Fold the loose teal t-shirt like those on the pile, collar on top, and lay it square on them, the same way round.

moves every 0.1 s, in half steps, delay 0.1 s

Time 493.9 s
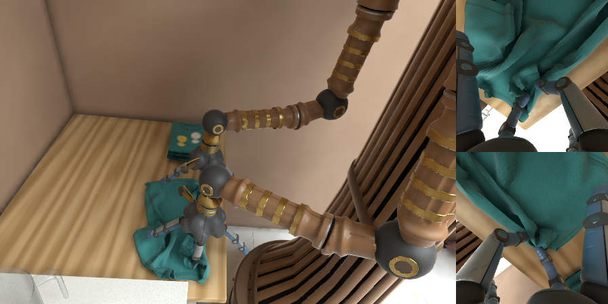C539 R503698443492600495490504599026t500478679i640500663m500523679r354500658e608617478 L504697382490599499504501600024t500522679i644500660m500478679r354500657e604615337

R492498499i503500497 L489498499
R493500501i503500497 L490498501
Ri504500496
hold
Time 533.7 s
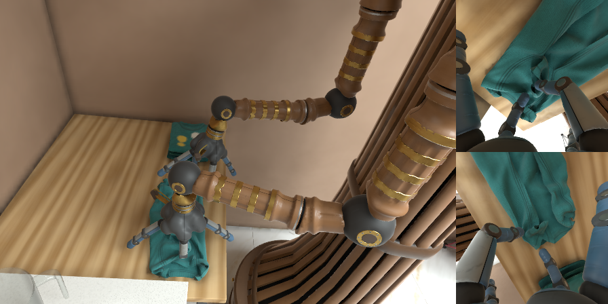C539 R500689448478596485459505591054t500463679i646500658m500536679r354500658e617617482 L495696382499600500483500599023t500521679i646500657m500479679r354500658e595617351

L527500500
L526500499
L523498501
L521498503
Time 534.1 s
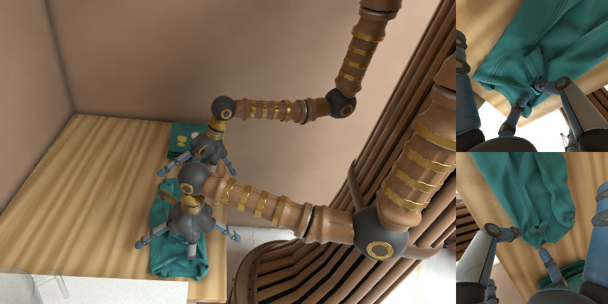C539 R500689448478596485459505591054t500463679i646500658m500536679r354500658e617617482 L500696381499600500483500599023t500521679i646500657m500479679r354500658e598616344

L520500501
L517500501
L513496502
L513492502
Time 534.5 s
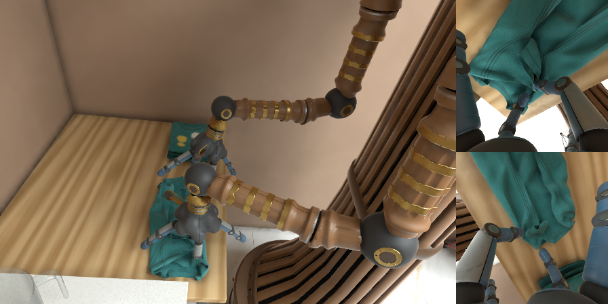C539 R500689448478596485459505591054t500463679i646500658m500536679r354500658e617617482 L504696382499600500483500599023t500521679i646500657m500479679r354500658e600616341

L513490502
L511488504
L508486503
L508484503
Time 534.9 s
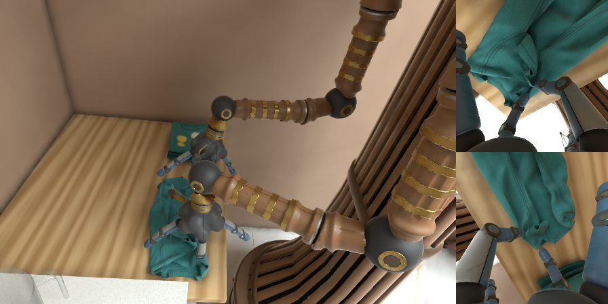C539 R500689448478596485459505591054t500463679i646500658m500536679r354500658e617617482 L506694382499600500483500599023t500521679i646500657m500479679r354500658e601616339

L508486503
L507488502
L504492502
hold
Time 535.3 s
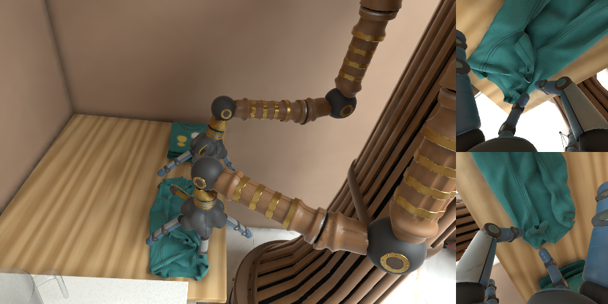C539 R500689448478596485459505591054t500463679i646500658m500536679r354500658e617617482 L507691383499600500483500599023t500521679i646500657m500479679r354500658e601615338

hold
L503498500
hold
R503502500 L497498497500506500500
R503506500 L492496494500514500500t500501500m500499500
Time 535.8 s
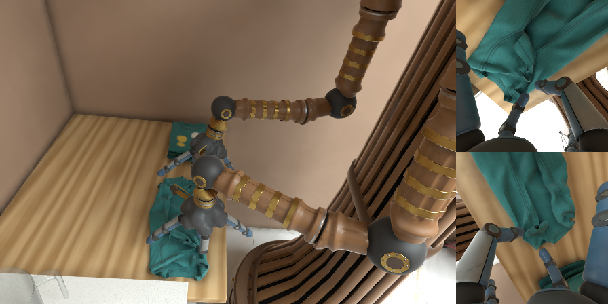C539 R500689448478596485459505591054t500463679i646500658m500536679r354500658e617617482 L507691383500600500484500599023t500521679i646500657m500479679r354500658e601616339

R501508502 L489494494500518500500
R500508500 L486494493500520500500
R502508499 L485496495498520501500e487500506
R503510500 L486496493498522501500m500499500
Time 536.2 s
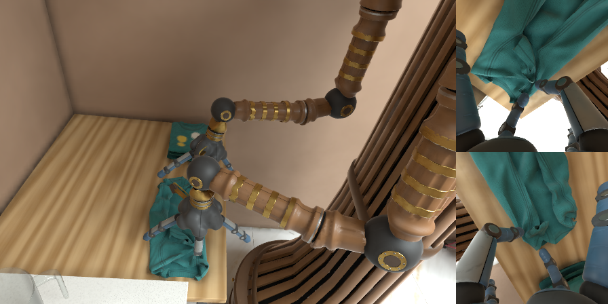C539 R499691448478596485459505591054t500463679i646500658m500536679r354500658e617617482 L504690381500600500498500600025t500522679i646500657m500478679r354500658e599616340

R503512500 L489494494500522500500
R503512500 L486494493500524500500
R503510500498500501500 L486496493500526500500
R501512502 L488498495500526500500t500501500m500499500
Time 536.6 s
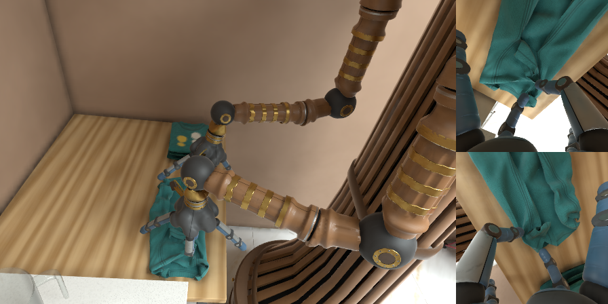C539 R500694448478596485459505591054t500463679i646500658m500536679r354500658e617617482 L500689380500600500516500599025t500522679i646500657m500477679r354500658e597616342

R501512502 L488496495498526501500
R503510500 L486496496498528501500
R503508500 L486498496500528500500
R503508500 L487498498500530500500t500501500m500499500
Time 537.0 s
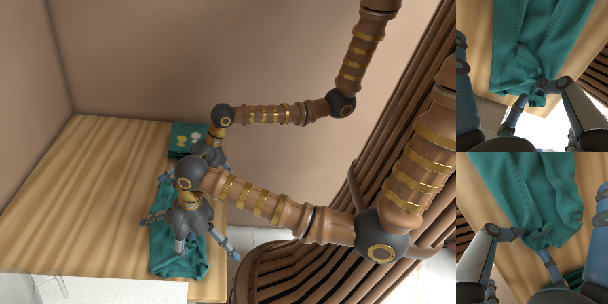C539 R500697448478596484459505591054t500463679i646500658m500536679r354500658e617617482 L497689379500600500536500593027t500523679i646500657m500476679r354500658e595616346

R502508499 L489498496498530501500
R503506500 L490498498498530501500e489502509
R501502502 L490500501500530500500e488502511
R501500502 L490504504500528500500e490502516
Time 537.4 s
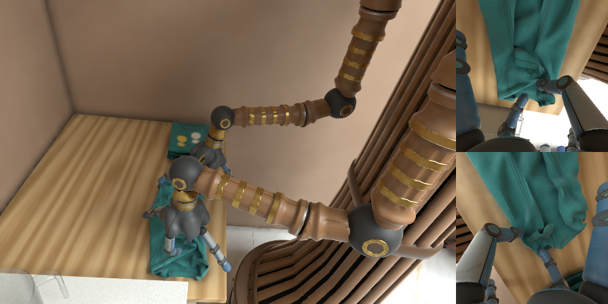C539 R500698448478596484459505591054t500463679i646500658m500536679r354500658e617617482 L494689378500600500557500582029t500524679i646500657m500476679r354500658e593617348

L491514502500524500500e493500519
L491524502498522501500e494500521
L494526505500520503500
L495524507501518502500
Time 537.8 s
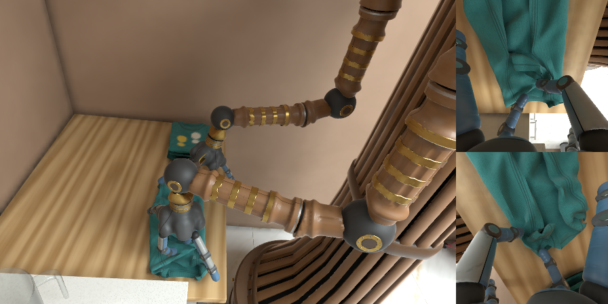C539 R500699448477596484459505591054t500463679i646500658m500536679r354500658e617617482 L492693379500600500572500570029t500524679i646500657m500476679r354500658e592617351

L495514510500512500500
L496502517498506501500
L498498525
L501498531
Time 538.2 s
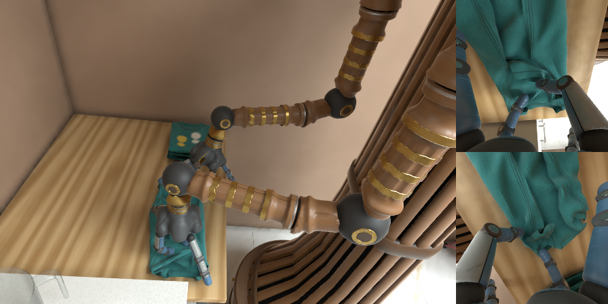C539 R500699448477596484459505591054t500463679i646500658m500536679r354500658e617617482 L491696382500600500577500564029t500524679i646500657m500476679r354500658e591617356

L502498536500500500500
L503498540
L502498541
L500496537
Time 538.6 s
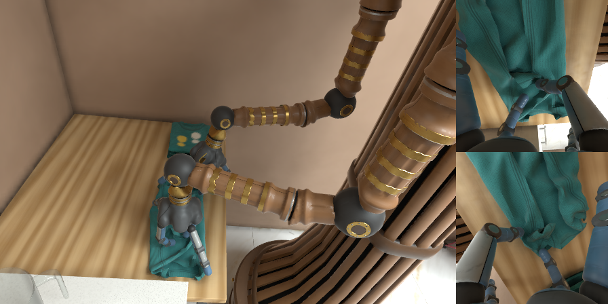C539 R500699448477596484459505591054t500463679i646500658m500536679r354500658e617617482 L491696390500600500577500564029t500524679i646500657m500476679r354500658e590617361

L498496531
L494496524t500502500m500498500
L483490517
L472482514t500503500m500497500
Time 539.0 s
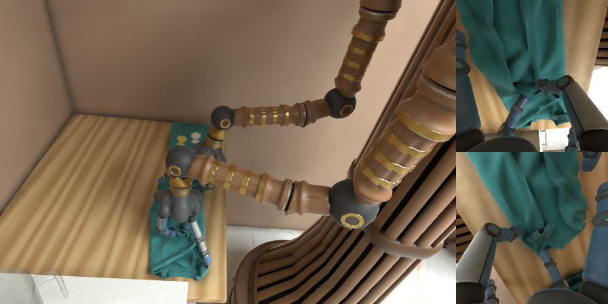C539 R500699448477596484459505591054t500463679i646500658m500536679r354500658e617617482 L489695396500600500577500564031t500525679i646500657m500475679r354500658e588616368

L461472510t500503500m500497500
L453464510t500503500m500497500
L448460511m500497500
L450458512498498501500t500503500m500497500
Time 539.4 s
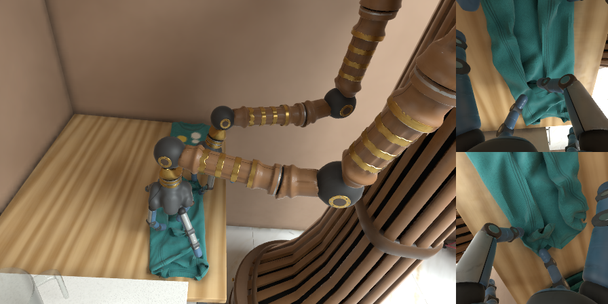C539 R500699448477596484459505591054t500463679i646500658m500536679r354500658e617617482 L480689398500600500577499564037t500529679i646500657m500472679r354500658e581613383

L452458518496492501500e454472569
L453456525496488501500t500503500m500497500
L454454532496488501500
L454454535494486500500t500503500m500497500
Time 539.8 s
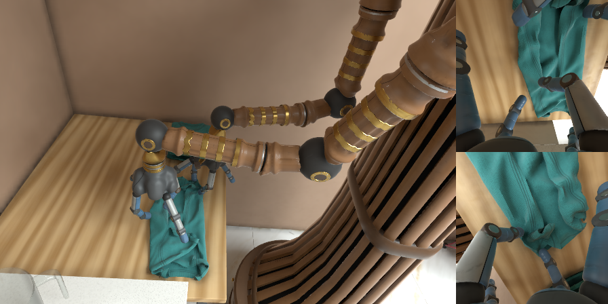C539 R500699448477596484459505591054t500463679i646500658m500536679r354500658e617617482 L469680403501600499573500568044t500532679i646500657m500469678r354500658e571607396

L458456540494486500500
L465460542496488501500t500503500m500497500
L476468540496488501500
L485476537497488500500t500501500
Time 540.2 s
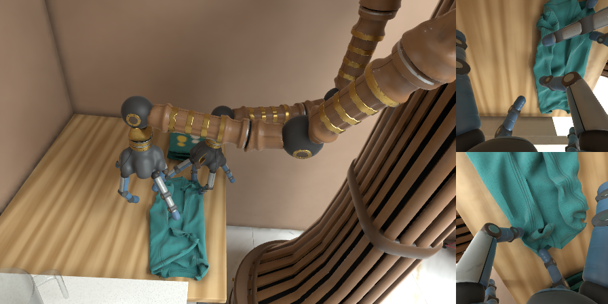C539 R500699448477596484459505591054t500463679i646500658m500536679r354500658e617617482 L460671412501600496566502575050t500535679i646500657m500466678r354500658e562600406

L495486537497492500500
L502492533
L506494532
L506496532
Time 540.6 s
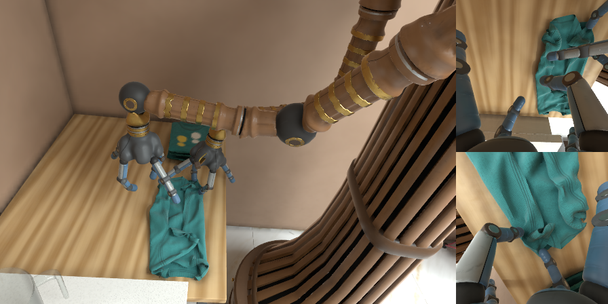C539 R500699448477596484459505591054t500463679i646500658m500536679r354500658e617617482 L458668419502600494562504578051t500536679i646500657m500465679r354500658e561597410

L506496532
L507496529
L507496529
L508496527
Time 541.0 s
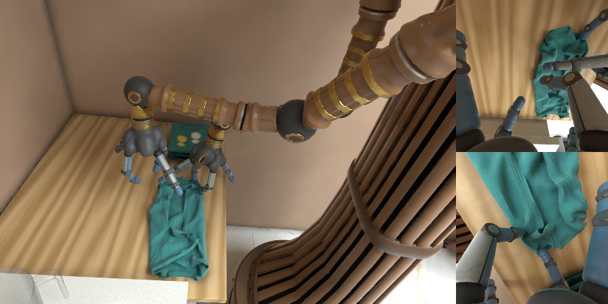C539 R500699448477596484459505591054t500463679i646500658m500536679r354500658e617617482 L460668427502600494562504578051t500536679i646500657m500465679r354500658e561596412

L509496529
L510498526e502490517
L510498523
L510498523
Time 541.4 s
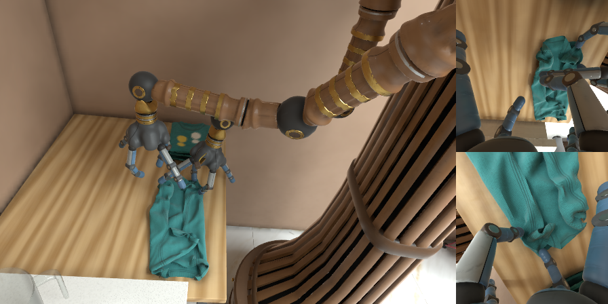C539 R500699448477596484459505591054t500463679i646500658m500536679r354500658e617617482 L461668433502600494562504578051t500536679i646500657m500465679r354500658e562595415

L510498523
L509498519
L506498510
hold
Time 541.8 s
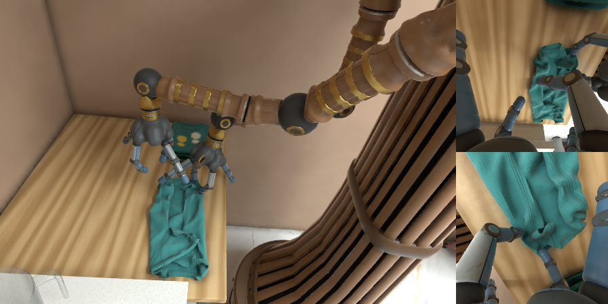C539 R500699448477596484459505591054t500463679i646500658m500536679r354500658e617617482 L463668438502600494562504578051t500536679i646500657m500465679r354500658e563594417

hold
hold
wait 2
R502498496 L503498495
hold
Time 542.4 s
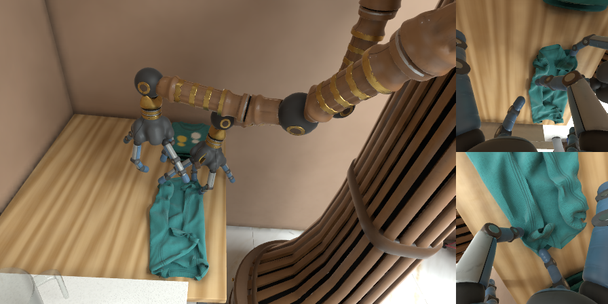C539 R500699448477596484459505591054t500463679i646500658m500536679r354500658e617617482 L463668438502600494562504578051t500536679i646500657m500465679r354500658e563594416

hold
hold
R500500497
hold
R502502499
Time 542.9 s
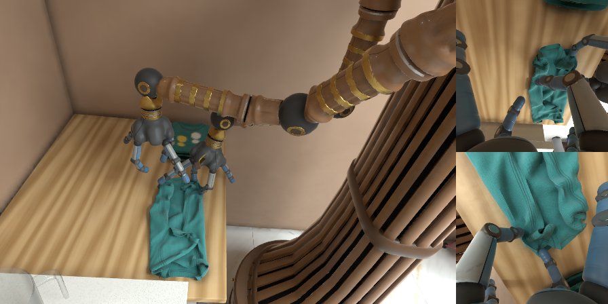C539 R499699448477596484459505591054t500463679i646500658m500536679r354500658e617617482 L463668438502600494562504578051t500536679i646500657m500465679r354500658e563594416

R502502499
hold
R500500497
R500502497
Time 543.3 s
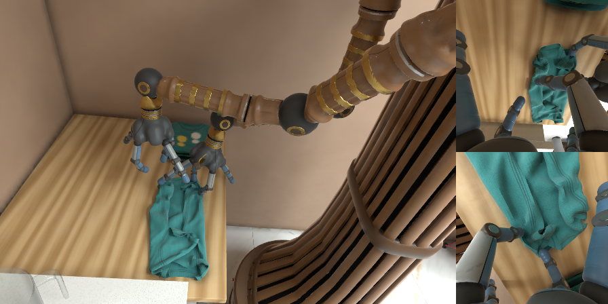C539 R499699448477596484459505591054t500463679i646500658m500536679r354500658e616617481 L463668438502600494562504578051t500536679i646500657m500465679r354500658e563594416

R500504497
R500504497t500503499m500497499
R503504497t500508497i496500504m500490496r504500504
R503504497t500512495i492500506m500483493r507500506
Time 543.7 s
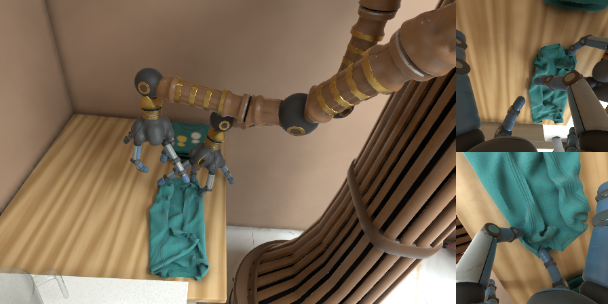C539 R499700448477596484459505591047t500466678i645500658m500533678r355500658e616617481 L463668438502600494562504578051t500536679i646500657m500465679r354500658e563594416

Rt500512495m500483493r508500506
Ri492500506r508500506
R500500497t500502500i492500506m500498500r508500506
R500502497t500498502i492500505m500504503r508500505
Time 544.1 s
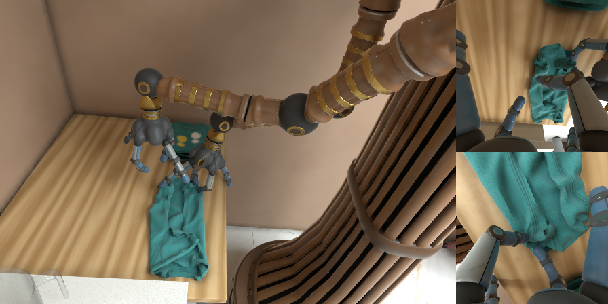C539 R499701447478596484459505591021t500478673i635500666m500518671r364500666e616617481 L463668438502600494562504578051t500536679i646500657m500465679r354500658e563594416

R500504497t500496503i492500505m500507504r508500505
R499504498t500496503i492500505m500507504r508500505
Rr508500505
Rt500496502i501500500m500506503r506500504
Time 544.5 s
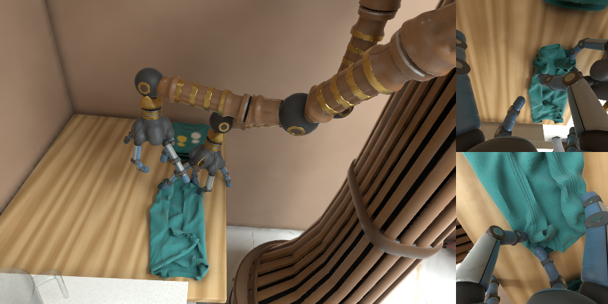C539 R499701448478596484459505591028t500475676i625500672m500522674r367499667e615617481 L463667438502600494562504578051t500536679i646500657m500465679r354500658e563594416

Ri506500496m500506503r502501502
R499504496i507500495r501501501
Rt500496502i510500493m500506503r496501497
R500502497t500497502i516500488m500505503r490500492
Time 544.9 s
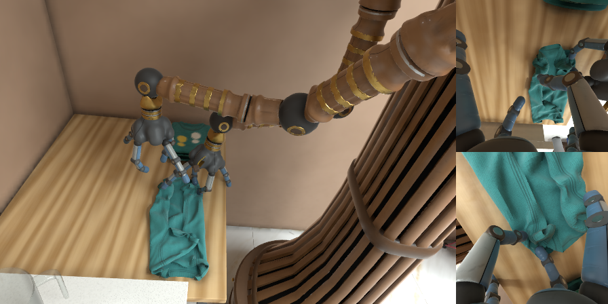C539 R499701447478596484459505591031t500474677i633500668m500524675r364500666e615617481 L463668438502600494562504578051t500536679i646500657m500465679r354500658e563594416

Rt500502500i509500494m500498500r494500496
Rt500508497i497500502m500491496r504500503
R502504499t500510496m500488495
Ri492500506r508500506
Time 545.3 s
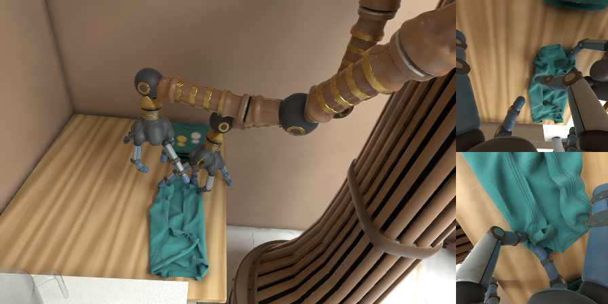C539 R499702447478596484459505591018t500480675i637500665m500517672r362500664e615617481 L463668438502600494562504578051t500536679i646500657m500465679r354500658e563594416

Rt500505498i492500505m500494498r508500506
R500502497t500503499i492500505m500496499
Ri492500505r508500506
Rt500501501i492500505m500499501
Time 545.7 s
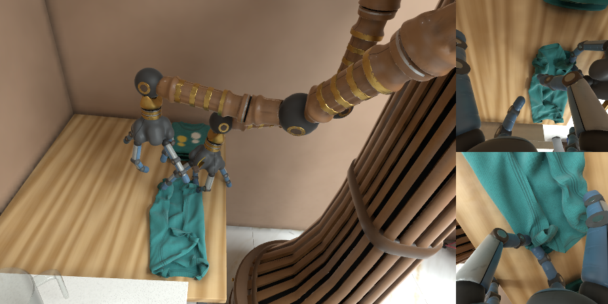C539 R499702447478596485459505591007t500484673i628500671m500511671r364499666e615617481 L463667438502600494562504578051t500536679i646500657m500465679r354500658e563594416

Rt500499502i491500505m500503503
R497502497t500502500i492500504m500498500
Rt500503499i494500503m500496499
Rt500504499i496500502m500494498
